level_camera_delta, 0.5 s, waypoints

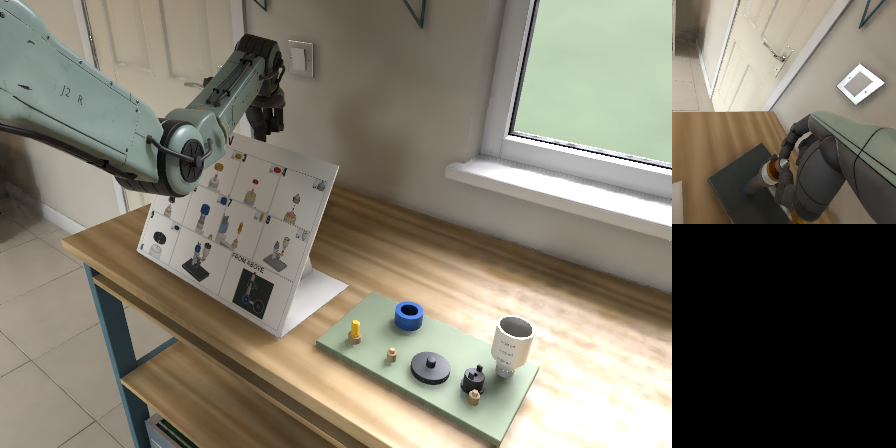R -164 392 1067, -1 100 5, -1 -5 100, 4, tips 17 39 129, 29 70 132, 8 54 84, -13 50 75. Camera 565, 1 49 87, 100 -2 0

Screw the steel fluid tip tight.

R499500500501500499505t508497500i495505499m500500499r500500500
